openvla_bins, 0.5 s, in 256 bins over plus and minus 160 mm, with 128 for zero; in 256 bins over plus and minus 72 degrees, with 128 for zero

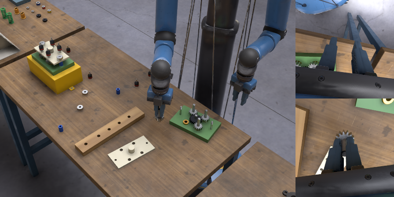R 48 56 1558, 0 73 68, 97 18 -19, 11. L 391 4 1620, 0 73 68, 72 48 -51, 30. Base. Camera 1215, 0 -73 -68

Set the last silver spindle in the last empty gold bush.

208 120 144 128 126 127 1 128 128 128 128 128 128 82 128 128 128
